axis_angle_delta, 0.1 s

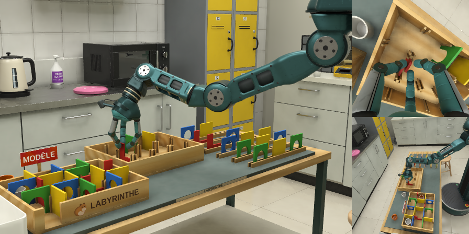R 696 137 89, 17 -4 -98, -24 -97 0, 19, tips 0 -18 153, 15 9 153, -16 9 153. Base. Camera -269 1265 486, 54 -81 -20, -83 -56 0

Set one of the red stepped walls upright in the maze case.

position: 0.0 0.0 -0.3; rotation: -0.75 -0.53 0.40 0.1; gripper: 0.9; thumb: 0.0 0.6 0.0; index: -0.5 -0.3 0.0; middle: 0.5 -0.3 0.0
base: 0.0 0.0 0.0
